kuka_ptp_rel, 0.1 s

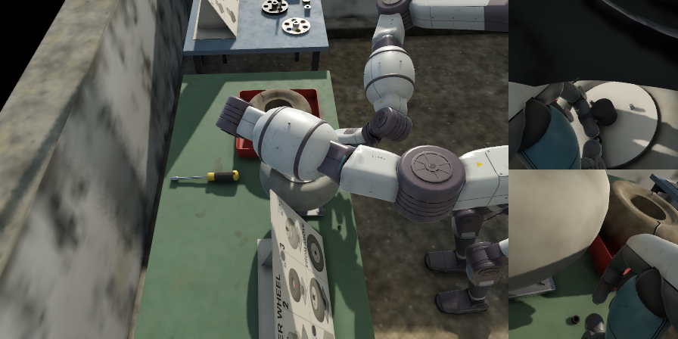R joints 99 40 -99 121 31 -96 128, 636 -97 35, 8 11 -99, 77 -63 0, 6, tips 25 39 133, 26 77 135, 9 54 93. L joints 112 11 -90 46 121 -101 -100, 805 4 171, -9 11 -99, 77 64 0, 0, tips 25 -45 134, 31 -69 136, 9 -55 82. Torso joints 424. Base. Camera 835 692 1043, 6 -60 -80, -100 -3 -4

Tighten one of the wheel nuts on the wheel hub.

R: PTP_REL {A1 -0.02, A2 0.14, A3 0.00, A4 -0.03, A5 -0.01, A6 0.21, A7 -0.06}
L: PTP_REL {A1 -0.01, A2 -0.25, A3 -0.05, A4 -0.34, A5 -0.03, A6 -0.07, A7 -0.06}
L: SET_index({index_x 0.3, index_y 1.4, index_z -0.9})
L: SET_middle({middle_x 0.0, middle_y 0.0, middle_z -1.5})
